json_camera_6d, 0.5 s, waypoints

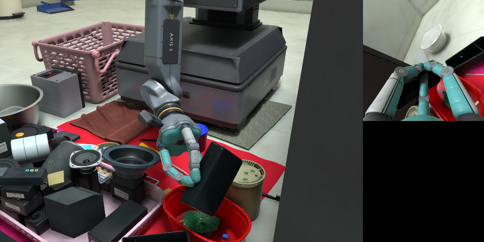R 23 104 631, 28 67 -69, -24 74 63, 0, tips 0 -4 146, 6 4 146, -8 7 147. Camera 562, 0 -88 -47
{"arm": {"position": [0.023, 0.104, 0.631], "rotation": [-0.930, 0.009, -0.367, -0.241, 0.740, 0.628], "gripper": 0.000, "thumb": [0.000, -0.004, 0.146], "index": [0.006, 0.004, 0.146], "middle": [-0.008, 0.007, 0.147]}}

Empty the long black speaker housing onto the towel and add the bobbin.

{"arm": {"position": [0.029, 0.084, 0.629], "rotation": [-0.565, -0.073, -0.822, -0.746, 0.471, 0.470], "gripper": 0.022, "thumb": [0.000, 0.017, 0.133], "index": [-0.018, -0.010, 0.126], "middle": [0.017, -0.011, 0.126]}}
